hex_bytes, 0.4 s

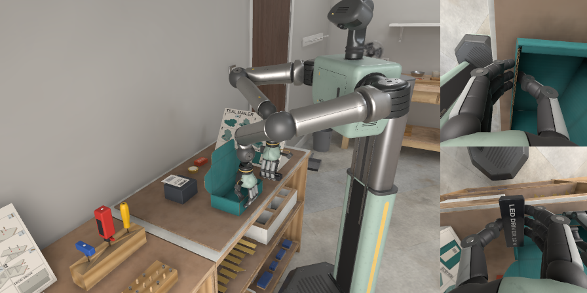R 216 707 1276, 1 100 0, -54 0 -84, 30, tips 0 -25 144, 23 24 146, 0 23 146, -23 23 146. L 89 779 1168, 0 100 -1, -84 1 54, 1, tips 0 12 145, 23 -7 147, 0 -7 147, -23 -7 147. Base. Camera 1654, -1 40 92, 100 3 0

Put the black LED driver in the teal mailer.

800800800800800800E14800800800800800800800800800800800800800800800800800800D4080089580280076D80180076080180076C801800800800
